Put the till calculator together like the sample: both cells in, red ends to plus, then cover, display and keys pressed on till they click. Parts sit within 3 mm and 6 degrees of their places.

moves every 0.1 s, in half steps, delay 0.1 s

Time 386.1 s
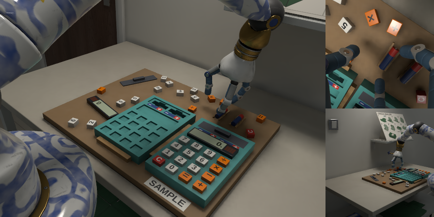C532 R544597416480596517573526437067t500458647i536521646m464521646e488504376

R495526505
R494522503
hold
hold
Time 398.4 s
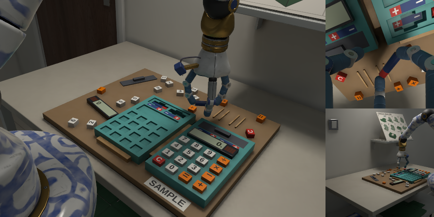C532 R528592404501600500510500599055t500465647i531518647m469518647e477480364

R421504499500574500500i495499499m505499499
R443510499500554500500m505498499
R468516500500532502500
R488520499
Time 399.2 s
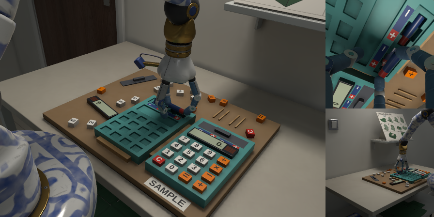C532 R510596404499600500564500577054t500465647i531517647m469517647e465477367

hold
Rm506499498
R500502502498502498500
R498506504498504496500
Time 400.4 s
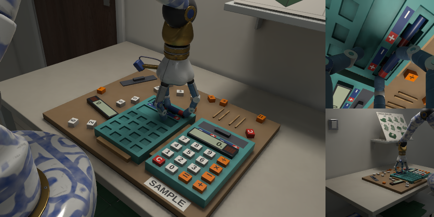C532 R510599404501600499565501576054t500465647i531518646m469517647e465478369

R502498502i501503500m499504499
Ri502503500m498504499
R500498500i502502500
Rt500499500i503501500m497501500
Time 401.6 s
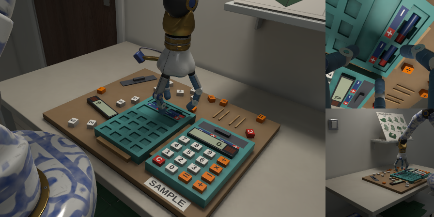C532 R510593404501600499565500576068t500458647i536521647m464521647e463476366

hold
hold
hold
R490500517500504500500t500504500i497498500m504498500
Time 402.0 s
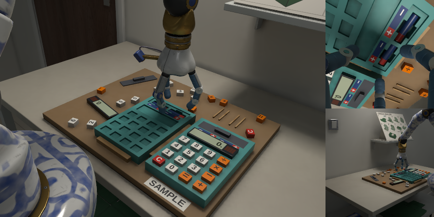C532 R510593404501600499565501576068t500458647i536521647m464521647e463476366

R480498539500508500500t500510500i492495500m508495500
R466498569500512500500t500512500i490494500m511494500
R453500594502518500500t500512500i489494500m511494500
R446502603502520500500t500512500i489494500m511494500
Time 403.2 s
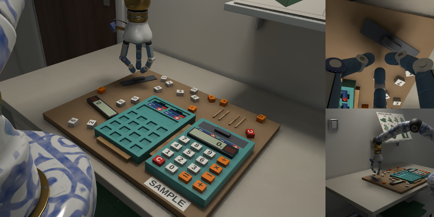C532 R483594456500600499587500550016t500484645i514508645m487508645e449500389

Rt500503499i496498499m504497499
Ri494497498
R502498498502500500500t500498501i502501501m498501501
Ri505503503m494503503
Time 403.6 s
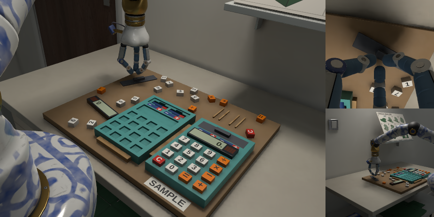C532 R481597459499600499588501548009t500486644i510506644m490505644e449504391

Rt500496502
R500502500
R500518500
R500534500
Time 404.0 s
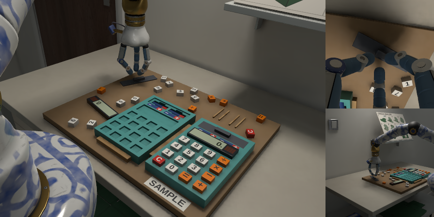C532 R481597459500600500588500548019t500483646i515509646m485508647e449504391

R500534502
R498524500
R500512500
Rm500501500
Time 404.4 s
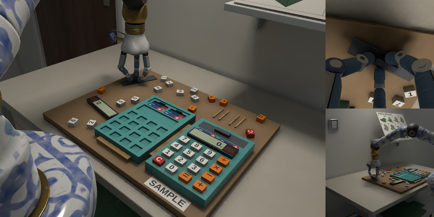C532 R481604460500600500588500548019t500482646i515509646m485508647e450507393

hold
hold
Rt500504500i496498500m504499500
hold
Rt500504500m504498500
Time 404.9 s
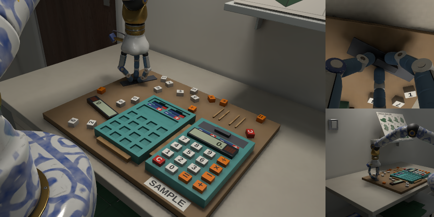C532 R481604460500600500588500548017t500484646i514508646m486508646e450507393

Rt500499500i496498500m500501500
Rt500502499i497498499m503498499
Rt500505497i493496496m507496496
Rt500509496i490495494m512494494
hold
R500490498i491495495
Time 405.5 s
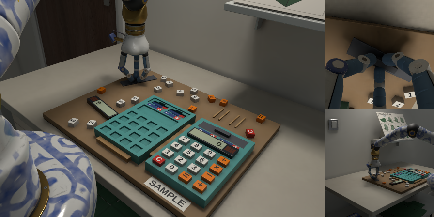C532 R481604460500600500588500548012t500486646i511506646m488506646e450507393

R500466498m510495495
R505448489500508500500
R513444472500522500500
R528458444500542500500
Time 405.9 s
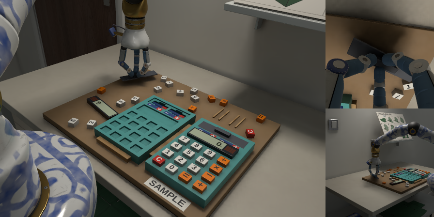C532 R481599459500600500588500547011t500486646i511506646m488506646e449503391

R544480414500564500500e488446469
R554496397500578500500
R555498391498582500500
R555498389498582500500
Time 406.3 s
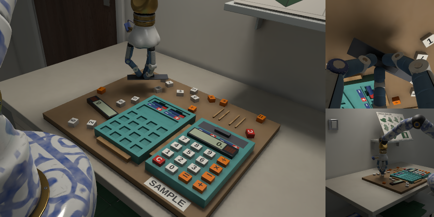C532 R490593442500600501600500503011t500486646i511506646m488506646e448491384

R555500391498582498500
R549504406498572498500
R534510431500552500500
R520518461498528500500
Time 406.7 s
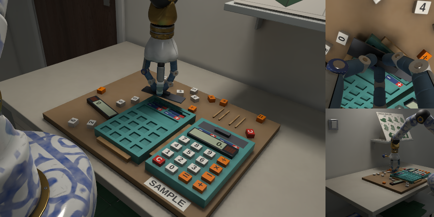C532 R502593419500600501584501446011t500486646i511506646m488507646e449484378

R508522485498510500500
R502520498
hold
R500502500500500498500
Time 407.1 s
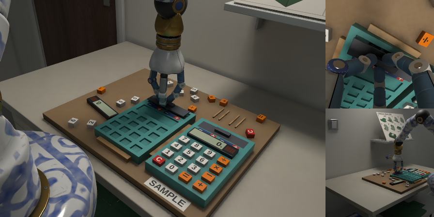C532 R504597414499600500576501436011t500486646i511506646m488507646e451485378

hold
hold
R502498500
R504500500
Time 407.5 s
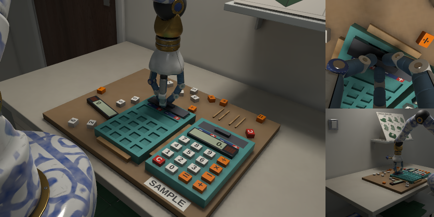C532 R505597414500600500576500435011t500486646i511506646m488507646e451485379

hold
R500504500
R500506500i490496495
R500508500
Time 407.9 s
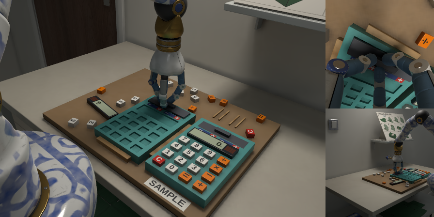C532 R505598414500600500576500436011t500486646i511506646m488507646e451485379

hold
hold
R500508500t500509496i488494493m513493493
R500516500t500515492i480490487m520488487
R500526500t500519490i476487483m524486483
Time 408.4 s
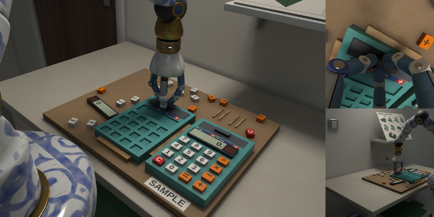C532 R505599414500600500576500436011t500487646i511506646m488506646e451486379

R500532500t500519489i476486483
R502532498t500518490
R502528498
R500516498
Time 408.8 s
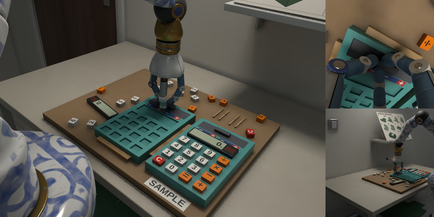C532 R505599414500600501576501436009t500488644i511506645m489506645e452486380

R500502498
R500500498
hold
R502500498
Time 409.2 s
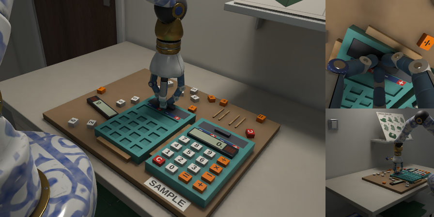C532 R505599414500600501576500436008t500488645i511506645m489505645e452486379

hold
Rt500514492i482490488m519491488
R500498500t500505498i493497497m507497497
Rt500499500i500501500m500501500
Rt500499500i501501500m499500500
Rt500499499i501501499m499501499
Rt500498499i501501499m499501499
R500496498t500494500i505503500m495503500
R500476498t500487501i511507501m489507501
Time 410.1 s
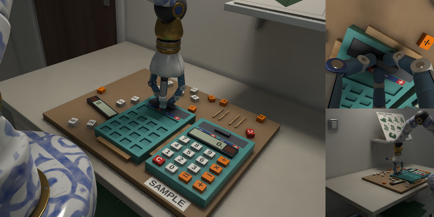C532 R505599414500600500576500435014t500485645i513507645m486507645e451486379

R498460500t500486501i512508501m488508501
R480468504500502502500t500490501i509506501m491506501
R455484509500504502500e465490494
R421496515500508500500
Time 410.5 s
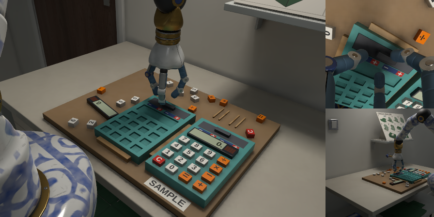C532 R503593414500600501576501435041t500471646i524514646m475514646e449482377

R394500523500510498500i501501500
R382500524500510500500
R380500522500510500500
R380500522498510500500
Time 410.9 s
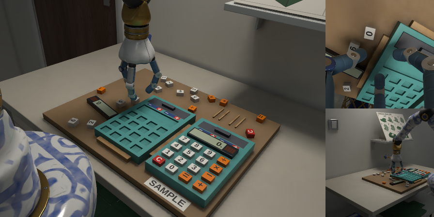C532 R482592418500600501572500430045t500469646i526515646m474515646e435480374

R386502522500510502500
R411512517500508502500
R443522511
R473518507500502500500
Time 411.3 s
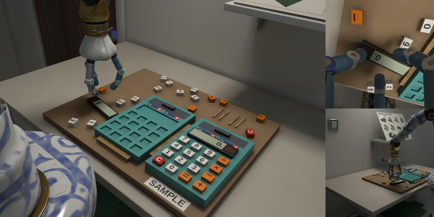C532 R458594422500600500566500425045t500469646i526516646m474515646e422479371

hold
R500500500
hold
R500502500
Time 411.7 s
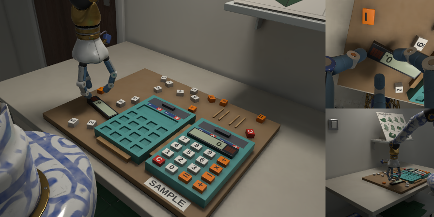C532 R455596423500600500566500425045t500469646i526516646m474515646e420481371

R498520498
R498536496
R498536498
R500526500500502500500
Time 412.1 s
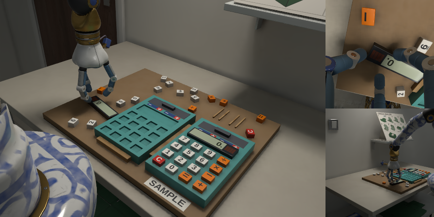C532 R454600423500600500566500425045t500469646i527516646m474515646e420482373

R502514500
hold
hold
hold
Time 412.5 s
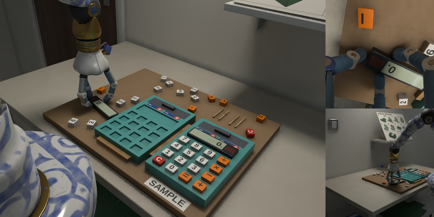C532 R454604423500600500565500424045t500469646i527516646m474515646e421484375

Rt500505500i496497500m505498500
Rt500511500i491494500m509495500
Rt500512500i490494500m510494500
Rt500501500i499500500m501499500
Rt500502498i496498497m505497497
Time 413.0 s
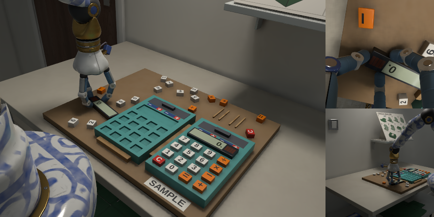C532 R454604423500600500565500424035t500475647i522512647m478513648e421484375

Rt500506496i491495495m510495494
Rt500509496i488494494m512494494
Ri489495495
R500486500
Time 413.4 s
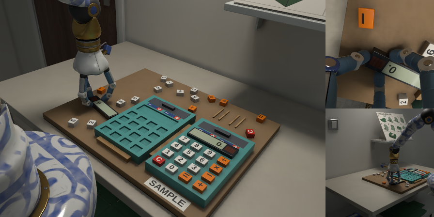C532 R454604423500600500565500424033t500475646i522512646m478512646e421484375

R500462500
R503448496500490500500t500507497
R513448492500474500500
R529464487500450500500e524474481
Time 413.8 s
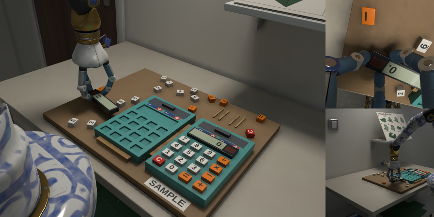C532 R455597423500600501567500426033t500476646i522512646m479512646e421481371

R544484479498424500500
R553496472498408500500
R555500471498402500500
R555500471500402500500
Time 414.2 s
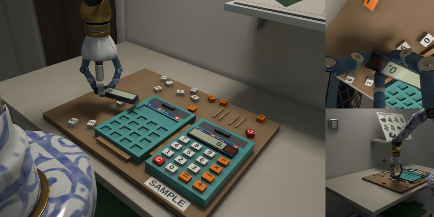C532 R463592418500600500595500470033t500476646i522512646m479512646e430475368

R555500473500402502500
R555498471498402500500
R553498472498402500500
R553500472500402500500
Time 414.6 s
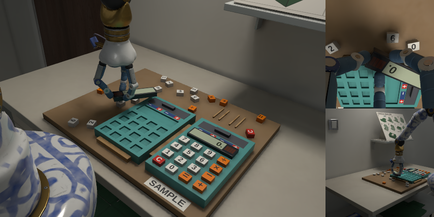C532 R476592412500600500591500542033t500476646i522512646m479512646e443472365

R555500471500402500500
R555500471498400500500e546496484
R553500474498402500500e544498485
R553500474500402502500e546498480
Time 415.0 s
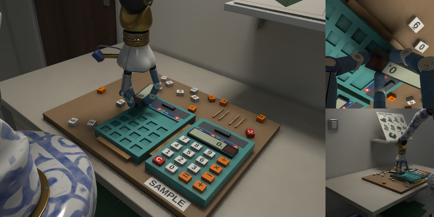C532 R487592406500600500537500593033t500476646i522512646m479512646e455470362

R555498471500402502500
R555498471500402500500
R553500472500402500500
R546504476500414500500
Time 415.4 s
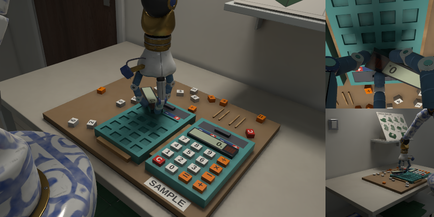C532 R500592400500600500464500593033t500476646i522512646m479512646e465470357

R534510482500438500500
R519516490500464500500
R508522497
R502518500
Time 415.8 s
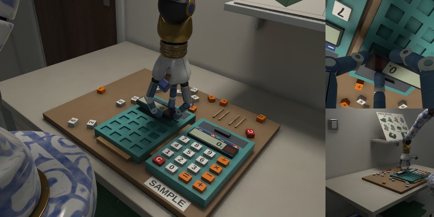C532 R507594397500600500425500566033t500476646i522512646m479512646e473472354

hold
R498500498500500500500i489496495m512496495
hold
R500500500
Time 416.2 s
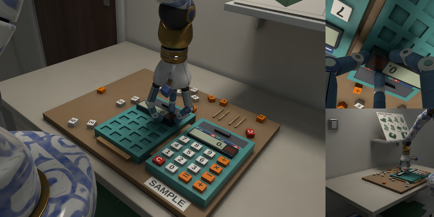C532 R507597396500600500424500565033t500476646i522512646m479512646e474473356

R500500500502500500500
R502500500504500503500
R502502498
R502504498
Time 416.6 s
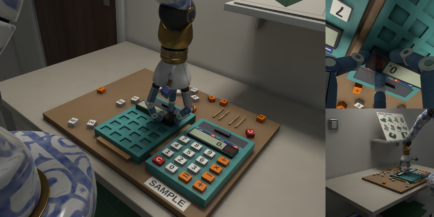C532 R508597396499600501424499565033t500476645i522512646m479513646e475473355

R498506500
R498508500
R500508500
hold
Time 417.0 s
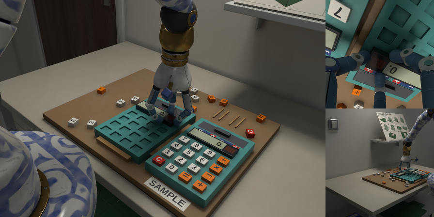C532 R508598396498600501424498565033t500476645i522512645m479513646e475473355

hold
R500500500500500502500
Rt500504498i491497497m509496496
R500502500t500501499i497499499m503499499
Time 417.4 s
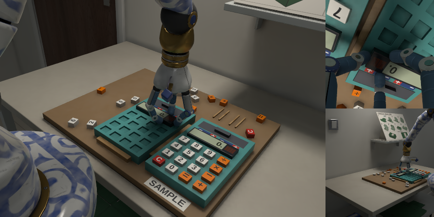C532 R508599396498600501424498565033t500476645i522512645m479513646e476473355

Rt500499500i501500500m499500500
R500502500t500499500i501501500m499501500
Rt500498500i501501500m498501500
Rt500497500i502501499m498501500
R500496500t500495501i503502500m496502501
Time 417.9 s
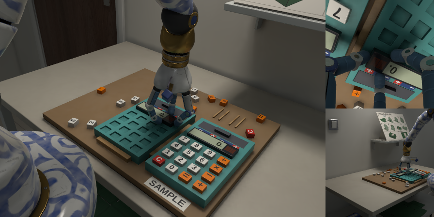C532 R508599396498600502424497565037t500475645i524513646m477513645e476474355

R500480500t500495501m496503501
R498468500500498500500t500496501m496502501
R490476503500488498500i501501501
R481490508500472498500t500498501i501501501
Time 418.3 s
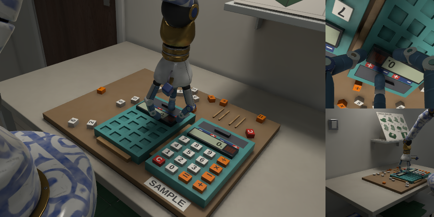C532 R507595396498600502424497564045t500470646i526515646m474515646e475472353

R465498512500450498500
R453500514498436498500
R459502513498444498500t500499500i501500500
R473506511498462498500
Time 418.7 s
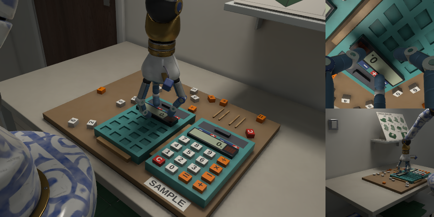C532 R499594399500600500405500530048t500468647i527516647m472516647e472470353

R488514503500480500500
R496522500500494500500
R500526500
R500532498m499501501
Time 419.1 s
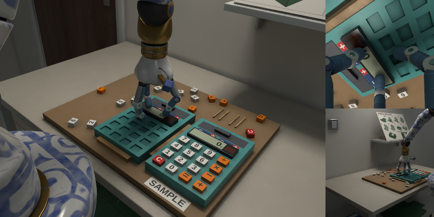C532 R497596400501600500401501517048t500467646i528516647m473516646e472471354

R500532498
R500526498t500501500i496498499m501499501
R498500498t500505500i491495498m506495500e496500502
R498474498t500509499i487493496m511493498e487490490
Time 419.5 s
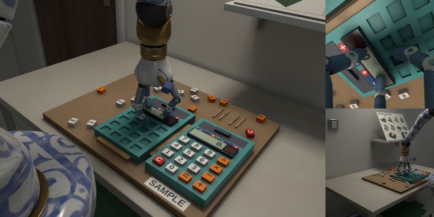C532 R497597400502600501402501518047t500468645i527515646m473516645e472471354

R500470500t500508498m511493497
Rt500495501i507504502m494503502
Rt500492502
R500500500i510506503
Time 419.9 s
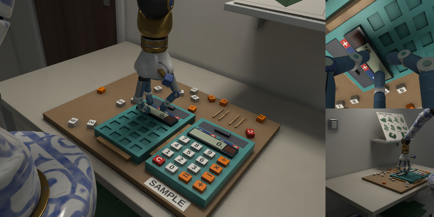C532 R497593400500600500402501517035t500472645i521512645m478512645e470470353

R500498500500502500500t500501501i500500501m501500501
R503498506500516500500t500504500
R504498516500536500500
R507498527500562500500i496498499m503498499
